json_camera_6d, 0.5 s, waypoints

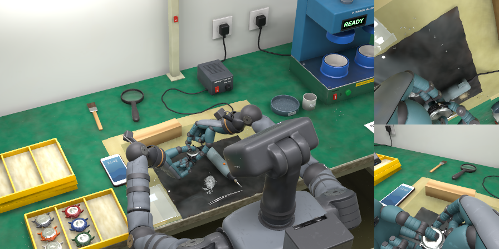R 18 77 1880, -49 83 27, -56 -54 63, 28, tips 16 14 124, 15 68 125, 7 45 65, -10 42 58, -22 41 53. L 16 88 1879, 83 -34 44, 0 -79 -62, 14, tips 15 -31 124, 24 -60 126, 6 -60 126, -10 -40 63, -21 -39 57. Camera 1337, 0 -78 -63
{"right": {"position": [0.018, 0.077, 1.880], "rotation": [-0.668, -0.153, -0.729, -0.563, -0.536, 0.628], "gripper": 0.028, "thumb": [0.016, 0.014, 0.124], "index": [0.015, 0.068, 0.125], "middle": [0.007, 0.045, 0.065], "ring": [-0.010, 0.042, 0.058], "little": [-0.022, 0.041, 0.053]}, "left": {"position": [0.016, 0.088, 1.879], "rotation": [-0.552, -0.516, 0.655, 0.003, -0.787, -0.617], "gripper": 0.014, "thumb": [0.015, -0.031, 0.124], "index": [0.024, -0.060, 0.126], "middle": [0.006, -0.060, 0.126], "ring": [-0.010, -0.040, 0.063], "little": [-0.021, -0.039, 0.057]}}

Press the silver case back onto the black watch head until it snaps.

{"right": {"position": [0.018, 0.078, 1.881], "rotation": [-0.665, -0.159, -0.730, -0.563, -0.536, 0.629], "gripper": 0.013, "thumb": [0.015, 0.020, 0.124], "index": [0.016, 0.062, 0.124], "middle": [0.007, 0.045, 0.064], "ring": [-0.010, 0.042, 0.057], "little": [-0.021, 0.041, 0.053]}, "left": {"position": [0.021, 0.088, 1.881], "rotation": [-0.552, -0.527, 0.646, 0.013, -0.781, -0.625], "gripper": 0.011, "thumb": [0.015, -0.033, 0.123], "index": [0.023, -0.059, 0.125], "middle": [0.006, -0.059, 0.125], "ring": [-0.010, -0.040, 0.064], "little": [-0.021, -0.039, 0.057]}}
